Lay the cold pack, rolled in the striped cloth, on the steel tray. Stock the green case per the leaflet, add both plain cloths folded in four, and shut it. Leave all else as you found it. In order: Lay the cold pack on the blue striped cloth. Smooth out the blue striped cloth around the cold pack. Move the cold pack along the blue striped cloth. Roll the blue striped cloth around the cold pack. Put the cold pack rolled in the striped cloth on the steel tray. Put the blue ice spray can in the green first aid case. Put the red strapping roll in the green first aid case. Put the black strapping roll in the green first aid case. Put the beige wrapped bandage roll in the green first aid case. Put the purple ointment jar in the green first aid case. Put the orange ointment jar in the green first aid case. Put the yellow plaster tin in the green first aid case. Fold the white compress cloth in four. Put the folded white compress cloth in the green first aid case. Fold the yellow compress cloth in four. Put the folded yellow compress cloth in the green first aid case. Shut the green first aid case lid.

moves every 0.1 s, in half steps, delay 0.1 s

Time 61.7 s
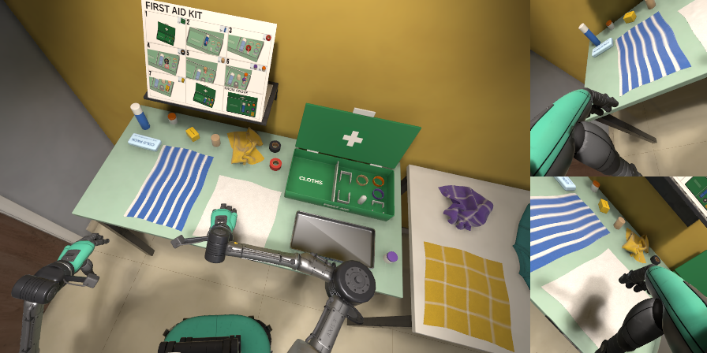C560 R475707320500600500497500600096t515488623i521606624m504606625r487607622l472604602e558665272 L384713295500600499503499400096t515512623i521394624m504394625r487393622l472396602e362716208

hold
B502502499
B505508496
B511517492
B517526488
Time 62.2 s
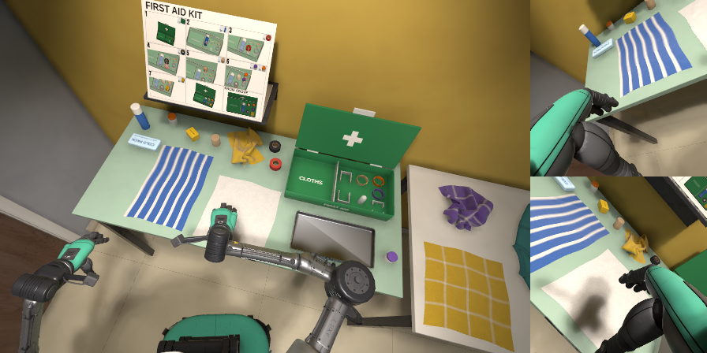C560 R474707321500600501499499600096t515488623i521606624m504606625r487607622l472604602e556665273 L382712297500600500502500400096t515512623i521394624m504394625r487393622l472396602e358716212

B522534485
B526540482
B531546478
B534550476
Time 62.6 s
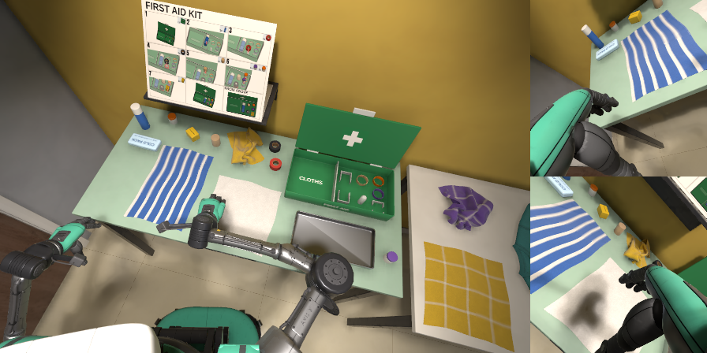C560 R463707329500600500503500600096t515488623i521606624m504606625r487607622l472604602e546665277 L371712310500600499497499400096t515512623i521394624m504394625r487393622l472396602e347716222

B537554475
B538556474
B539558473
B539557473
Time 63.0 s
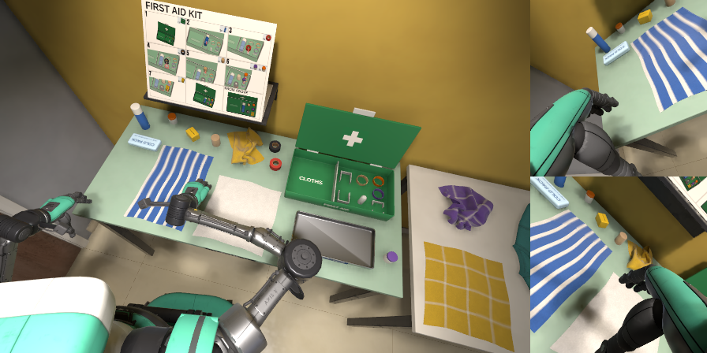C560 R448707346500600500512500599096t515488623i521606624m504606625r487607622l472604602e524665288 L354713335500600499489499401096t515512623i521394624m504394625r487393622l472396602e320716252

B538555474
B535552476
B532548478
B528542480
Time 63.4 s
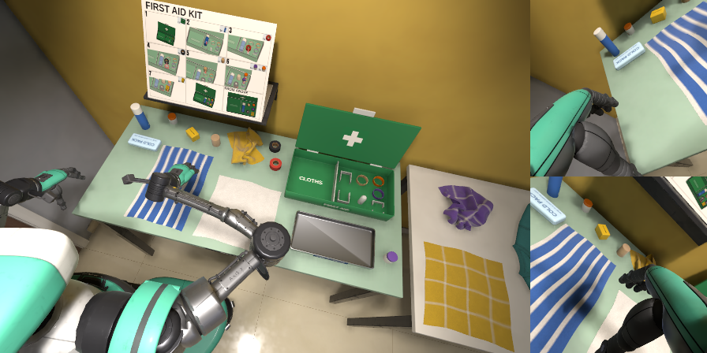C560 R435707362500600500519500598096t515488623i521606624m504606625r487607622l472604602e507665298 L341713357500600499482499402096t515512623i521394624m504394625r487393622l472396602e302716277

B523535483
B518528487
B513520491
B507512495
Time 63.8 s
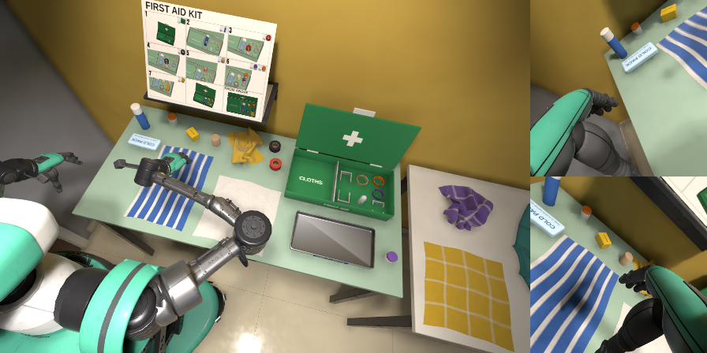C560 R429707370500600500522500597096t515488623i521606624m504606625r487607622l472604602e500665302 L335713369500600499478499403096t515512623i521394624m504394625r487393622l472396602e293716289

hold
hold
hold
hold
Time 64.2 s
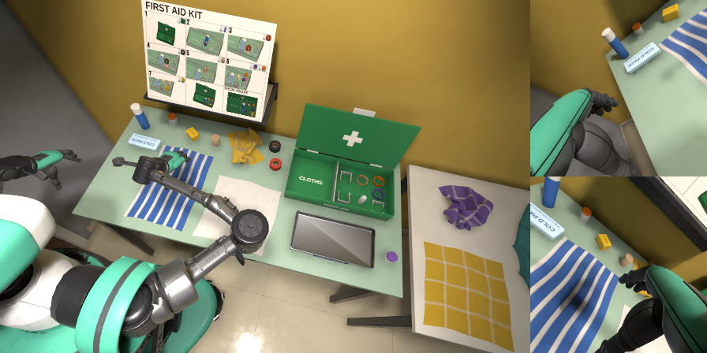C560 R429707370500600500523500597096t515488623i521606624m504606625r487607622l472604602e498665304 L335712370500600499477499403096t515512623i521394624m504394625r487393622l472396602e291716292

hold
hold
hold
hold
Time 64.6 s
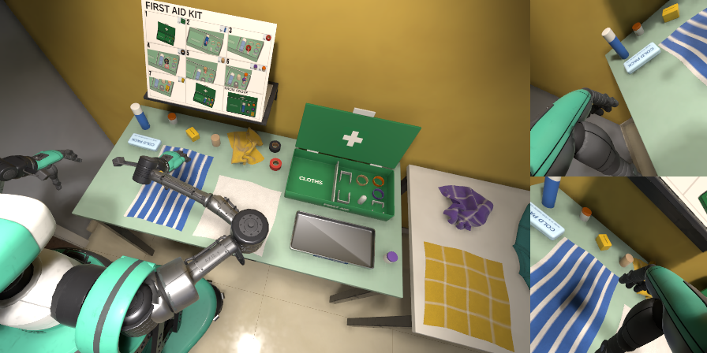C560 R429707371500600500523500597096t515488623i521606624m504606625r487607622l472604602e498665304 L335713370500600499477499403096t515512623i521394624m504394625r487393622l472396602e291716292

hold
hold
R504500501t500502501i500498501m500498500r500498500l500499501 L507500508t500498501i500502501m500502500r500502500l500501501
R510500499500498500500t500507501i500493501m500492500r500492500l500495503 L517500520t500493501i500507501m500508500r500508500l500505503
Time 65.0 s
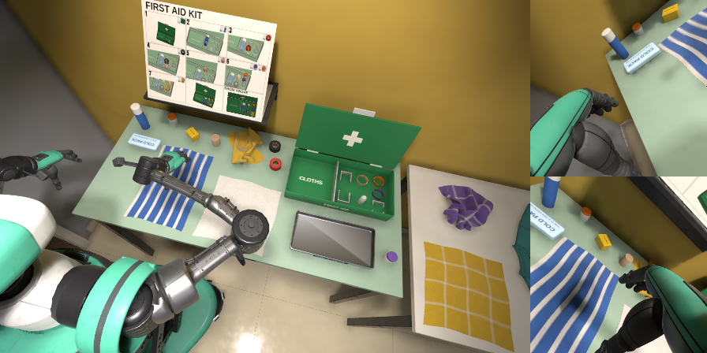C560 R429707371500600500523500597096t515488623i521605624m504606625r487606622l472604602e498665303 L335713371500600499477499403096t515512623i521395624m504394625r487394622l472396602e291716293

R519500500500494500500t500511501i500489501m500488500r500488500l500492504 L531500538502502499500t500496501i500504501m500501500r500506500l500504502
R528502501500492500500t500513500i500487500m500488500r500488500l501492504 L545500553504502499500t500486503i500508502m500505500r500507500l500506503
R532504502500492500500t500512500i500489500m500488500r500488500l501492504 L551502559t500496500i500504500m500504500r500502500l500501501
R533504504500494500500t500512500i500489500m500488500r500488500l500493503 L551504559504500499500r500503500l500501500
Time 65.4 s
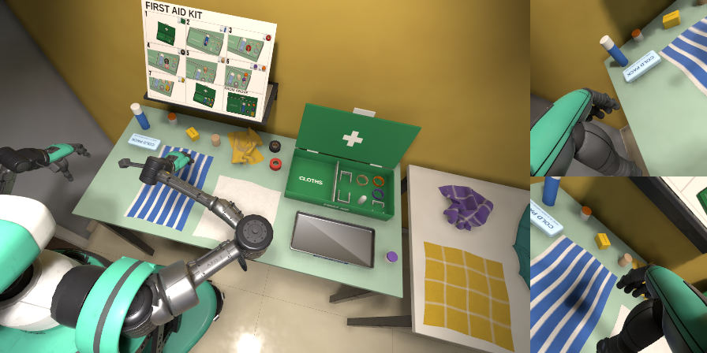C560 R434707371500600500518500598073t515503624i521590625m504592625r488592622l472595607e501665299 L344713381500600500476500403083t515500626i521404626m504400625r488402622l472404606e294715305

R533504506500494500500t500514500i500488500m500488500r500488500l500491502 L548506558504502499500t500501500i500499500m500501500
R534504508500492500500t500513500i500488500m500488500r500488500l500488501 L546506557504502499500t500485501i500506501m500505500
R532506508501492502500t500503500i500499500m500499500r500495500 L544508557506502498500t500496500i500502500m500501500
R532506508501492502500t501512498i500495499m500497499r500495500l500492500 L543508555t500488500i500507500m500504500
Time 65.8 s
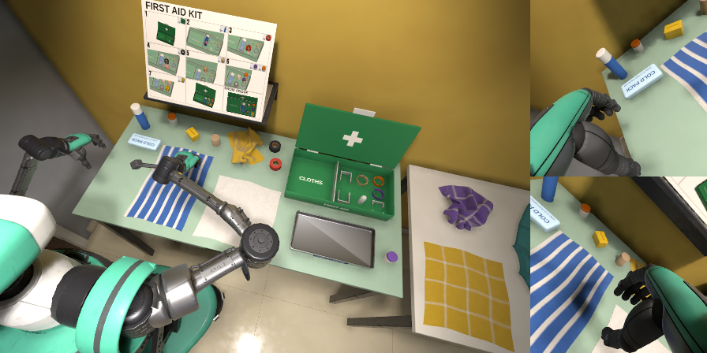C560 R441709372500600500513500599046t515517624i521578626m504578625r488578622l473581609e505664293 L353715393501600502475502403071t515493626i521408627m504405625r488403622l472403606e301714316

R533508510500492500500t500501500i500496500m500496500r500497500l500499500 L543510553504502499500t501483499i500509500m500505500
R533508512500492500500t500502500i500495500m500495500l500497500 L541512554504502499500t500509499i500496499m500499500l501502501
R532510513500492500500t500498500i500500501m500500501 L537514555506502498500
R532510515500494500500t500512498i500494499m500498499 L536514553
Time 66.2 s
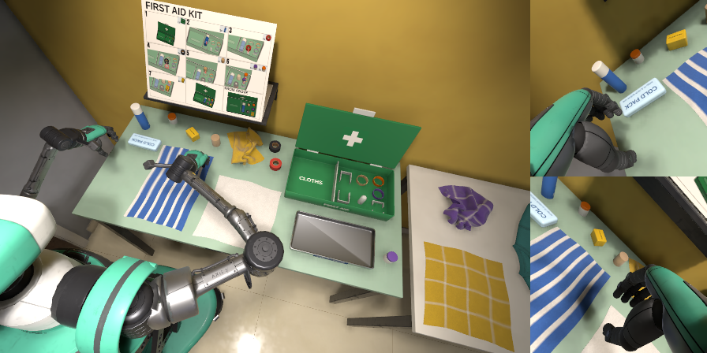C560 R448711375500600500507500600041t515519624i521574626m504576625r488575622l472577609e507665289 L362717405501600504474504403074t515496625i521407626m504405625r488403622l473405607e308712323

R532510515500492500500t500500501i500499500m500499500 L534514552504500499500m500499500
R532510515500490500500t500504500i500496499m500497499 L534516552504500499500l500499500
R533512517502488499500t500494501i500503500m500499500 L531522551
R534514520503486501500 L529530549504500499500l499498500
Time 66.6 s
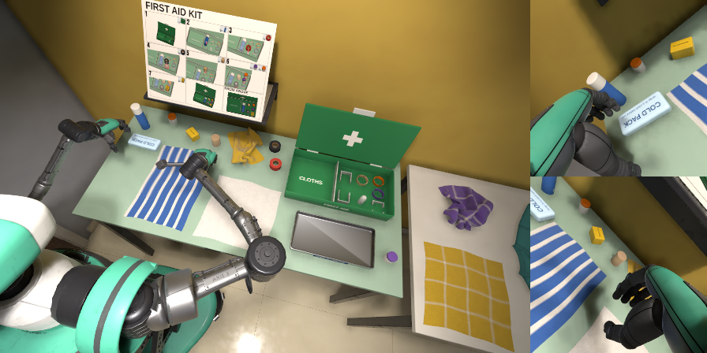C560 R454713378500600500501500600034t515523624i521571625m504574625r488575622l472577609e508665287 L368720415501600506474506404083t515502625i521404625m504404625r488403622l473404607e313711328

R533516523501484502500 L529540549
R532518525500482500500e500496500 L526548548
R533520529500482500500 L526552546503500497500
R533520529502484499500 L523552543l500498499
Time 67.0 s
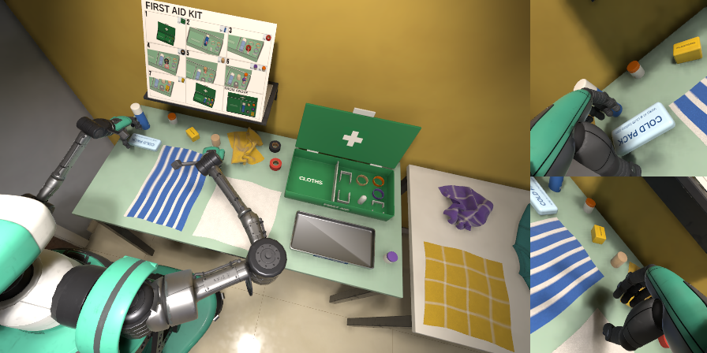C560 R463717384500600500487500599039t515520624i521574625m504574625r488575622l472577609e508665286 L374731427502600507474507404083t515502625i521404625m504404625r488403622l472405607e322709333

R523518520500488500500 L517544532
R516510511500492500500 L511528520
R508502506 L505512509
hold
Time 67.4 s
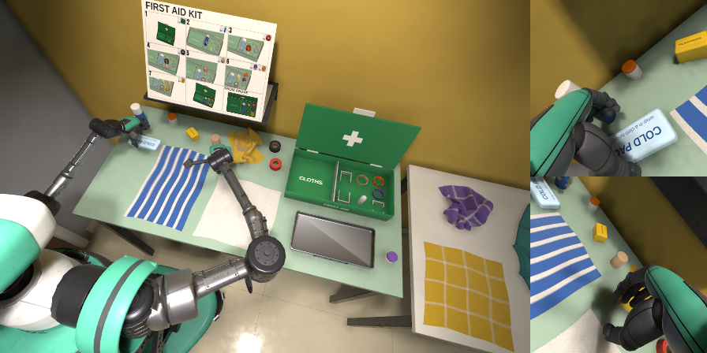C560 R466720387500600499480500598039t515520624i521574625m504574625r488575622l472577609e507666287 L377737432502600507474508404083t515502625i521404625m504404625r488403622l473405607e325708334

hold
hold
R500500500
L498502501
L498506501
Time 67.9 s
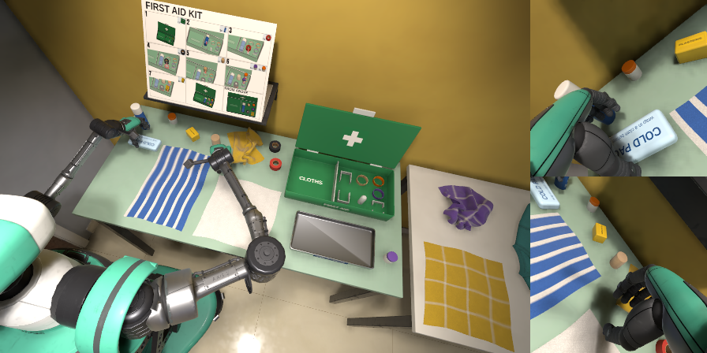C560 R466720387500600500480500598039t515520624i521574625m504574625r488575622l472577609e507666287 L377737432503600508474508404083t515502625i521404625m504404625r488403622l473405607e325708334

L500510500
L500510500
L500510500503502501500
L500510500
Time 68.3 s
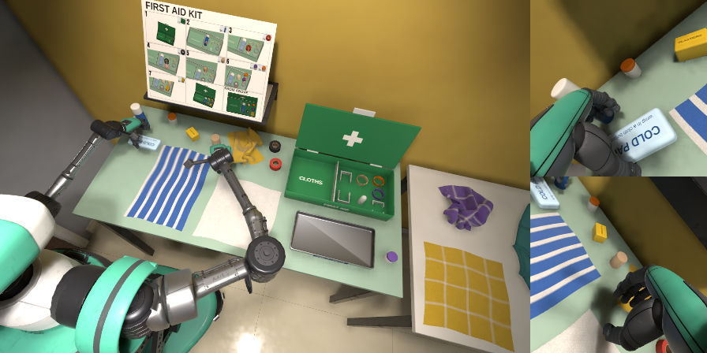C560 R466720387500600500480500598039t515520624i521574625m504574625r488575622l472577609e507666287 L377739432503600508474508404083t515502625i521404625m504404625r488403622l473405607e325709334

L500510500500500500500
L500510500
L500510500
L499512498
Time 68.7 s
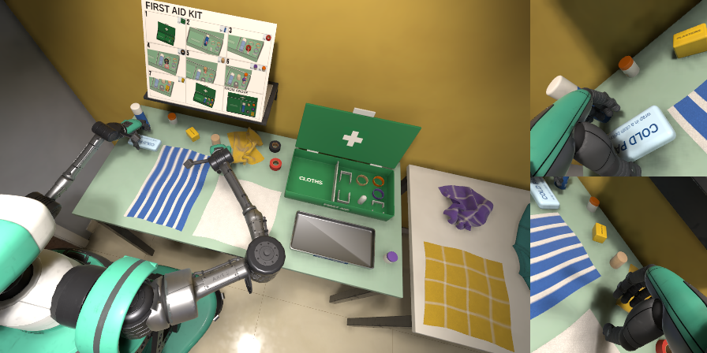C560 R466720387500600500480500598039t515520624i521574625m504574625r488575622l472577609e507666287 L377741432502600508474509404083t515502625i521404625m504404625r488403622l473405607e325709333

L500512500
L498512501
L498510501
L500510500
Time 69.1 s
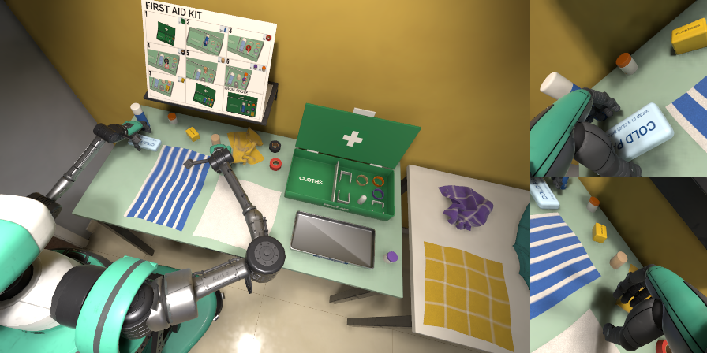C560 R466720387500600500480500598039t515520624i521574625m504574625r488575622l472577609e507666287 L376744432502600508474509404083t515502625i521404625m504404625r488403622l473405607e326710333

L500510500
L500512500
L499512498
L500510500
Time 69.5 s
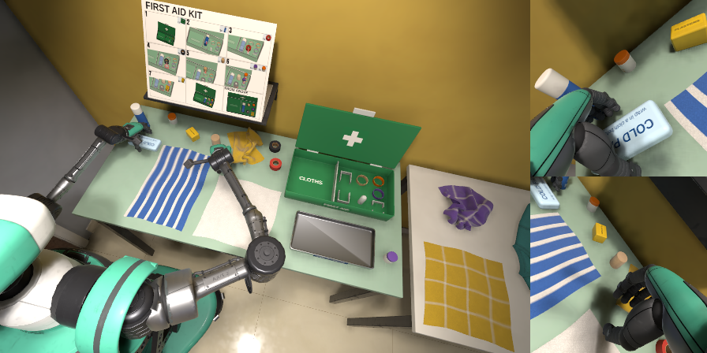C560 R466720387500600500480500598039t515520624i521574625m504574625r488575622l472577609e507666287 L376747432502600508474509404083t515502625i521404625m504404625r488403622l473405607e326710332

L498508501
L498506501
hold
hold
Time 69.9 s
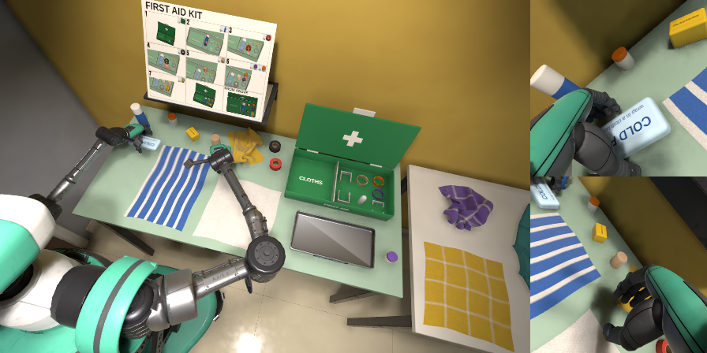C560 R466720387500600500480500598039t515520624i521574625m504574625r488575622l472577609e507666287 L376749432502600508474509404083t515502625i521404625m504404625r488403622l473405607e326710332

hold
Lt500496500i500505500m500505500r500505500l500505502
hold
Lt500496500i500505500m500505500r500505500l500505502
Lt500496500i500505500m500505500r500505500l500505501
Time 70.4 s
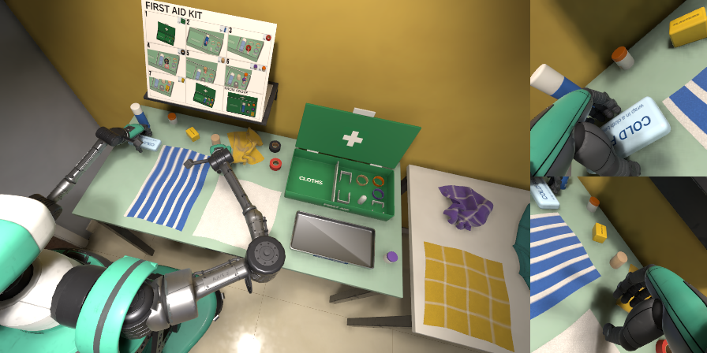C560 R466720387500600500480500598039t515520624i521574625m504574625r488575622l472577609e507666287 L376749432502600508474509404075t515499625i521409625m504408625r488407622l473410609e326710332

Lt500496500i500505500m500505500r500505500
Lt500496500i500505500m500505500r500505500l500503500
Lt500496500i500505500m500505500r500505500l500503499
Lt500496500i500505500m500505500r500505500l500503500
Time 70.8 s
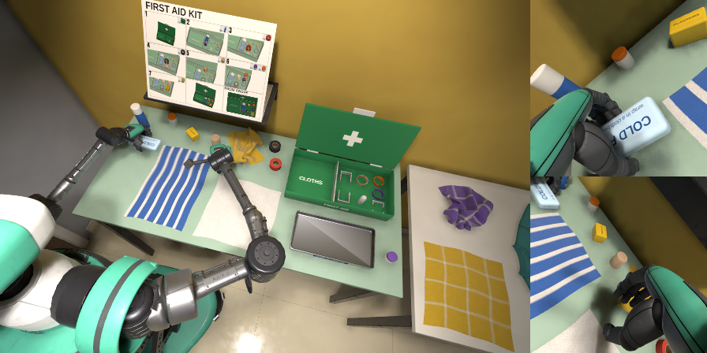C560 R466720387500600500480500598039t515520624i521574625m504574625r488575622l472577609e507666287 L376749432502600508474509404065t515495625i521414625m504414625r488413622l473415610e326710332

Lt500496500i500505500m500505500r500505500l500504500
Lt500496500i500505500m500505500r500505500l500505500
Lt499500500i500505500m500505500r500505500
Lt500492500i500503500m500501500r500505500
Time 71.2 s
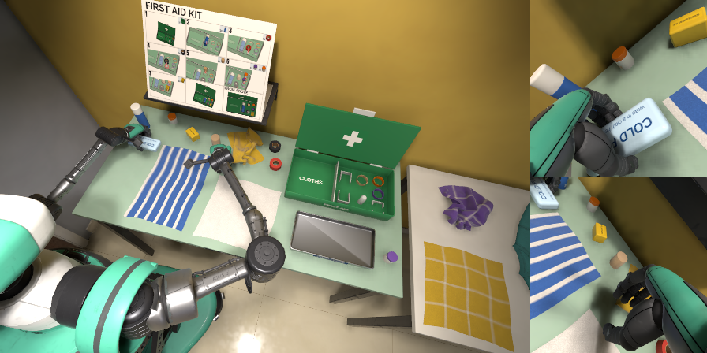C560 R466720387500600500480500598039t515520624i521574625m504574625r488575622l472577609e507666287 L376749432502600508474509404058t516492625i521420625m504420626r488419622l473421609e326710332

Lt500480498i500507499m500503499r500502500
Lt501470496i500511499m500505499r500502500
Lt501472496
Lt501472495i500515498m500509498r500504499l500502500
hold
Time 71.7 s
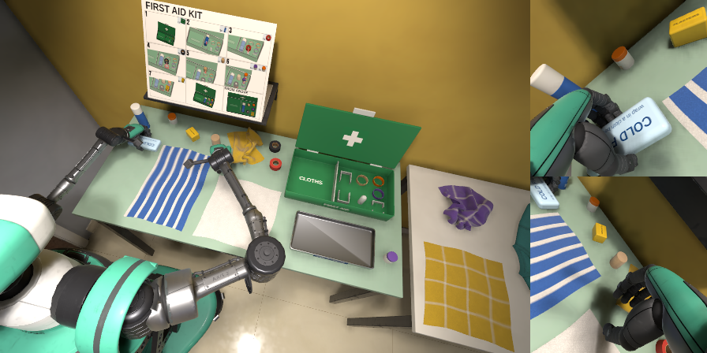C560 R466720387500600500480500598039t515520624i521574625m504574625r488575622l472577609e507666287 L376749432502600508474509404054t516489624i521420625m504419625r487419621l473423609e326710332

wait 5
L501488497
L502478493
L504462488503500501500
L509456482
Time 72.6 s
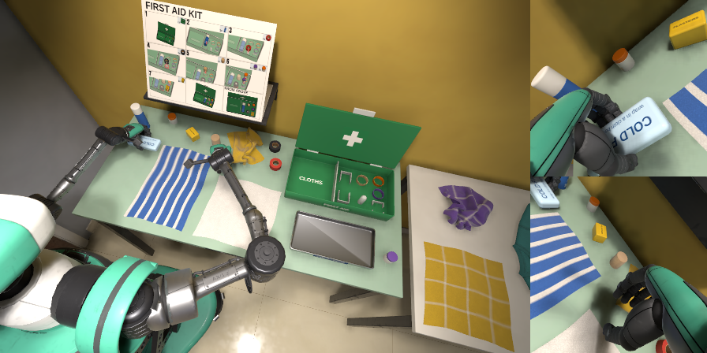C560 R466720387500600500480500598039t515520624i521574625m504574625r488575622l472577609e507666287 L376746431502600508474509404054t516489625i521420625m504420625r487419621l473423609e325710332

L514464479500500500500
L518482473
L527494468500498500500t499473495
L535496465
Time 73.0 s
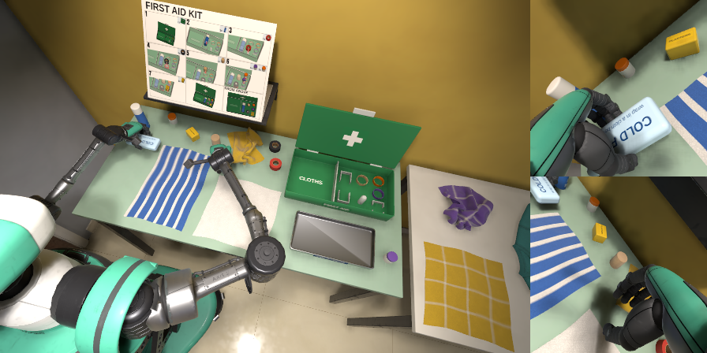C560 R466720387500600500480500598039t515520624i521574625m504574625r488575622l472577609e507666287 L380740426502600509474509404054t516489625i521420625m504420625r487419621l473423609e325712330

L540494462500498500500
L544494460
L547496457
L549494457500498500500e511506496
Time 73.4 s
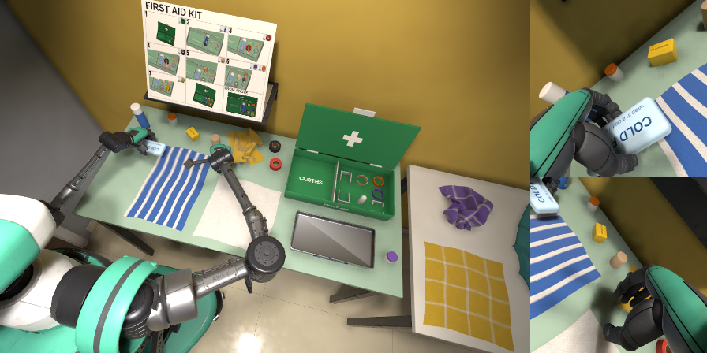C560 R466720387500600500480500598039t515520624i521574625m504574625r488575622l472577609e507666287 L389740418502600509475510404054t516489624i521420625m504420625r487419621l473423609e329715327

L553496455e505500503
L553496455500498500500e509500501
L551496456e508496506
L548498455e509496508
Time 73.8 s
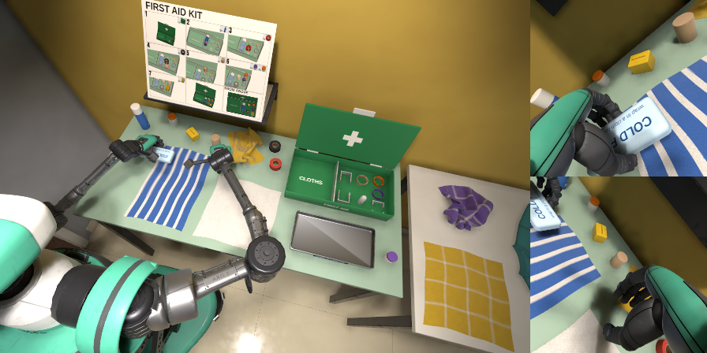C560 R466720387500600500480500598039t515520624i521574625m504574625r488575622l472577609e507666287 L400739409502600510477510403054t516489624i521420625m504420625r487419621l473423609e330715327

L545498458498498501500e507494508
L545500458e509494510
L542506461e511498503
L538514462e509498501
